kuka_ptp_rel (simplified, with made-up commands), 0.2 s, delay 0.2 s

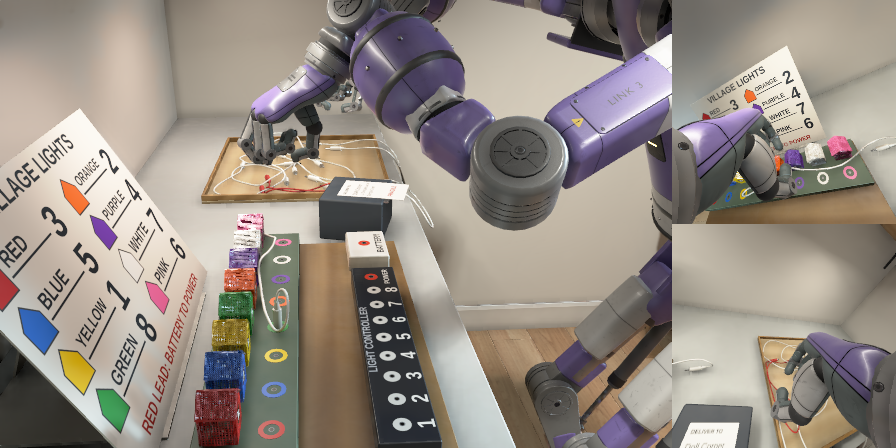R joints 131 64 -107 127 -126 81 -73, 501 -243 187, 10 14 -98, 81 -59 0, 12, tips 17 28 107, 18 66 107, 6 43 74, -10 40 66. L joints 86 20 -47 100 26 -106 63, 586 74 194, 1 -5 -100, -96 -27 1, 13, tips 17 -28 106, 17 -67 107, 6 -43 74, -10 -41 66. Torso joints 421. Base. Camera 546 892 465, -3 -92 -40, -100 4 -1

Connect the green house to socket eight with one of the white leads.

R: PTP_REL {A1 0.11, A2 0.06, A3 0.07, A4 0.02, A5 0.09, A6 0.04, A7 -0.08}
R: GRIP(12.1)
L: PTP_REL {A1 3.11, A2 -6.41, A3 -5.34, A4 -11.07, A5 0.83, A6 7.25, A7 -1.33}
L: GRIP(12.4)
